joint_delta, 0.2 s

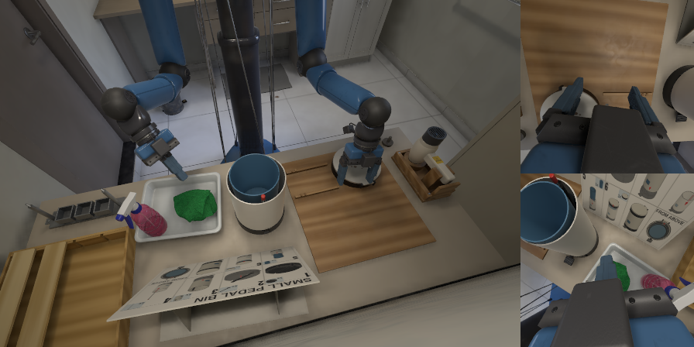R joints 11 6 112 30 -95 -47, 543 -189 1035, 43 43 -79, 71 -70 0, 0. L joints 17 10 94 8 -87 -16, 546 324 923, 31 -5 -95, 0 -100 5, 84. Torso joints 786. Base. Camera 917 18 1560, -56 1 -83, 9 99 -5

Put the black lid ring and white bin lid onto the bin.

R500500500500500500501 L538525418475514493500 B500500500
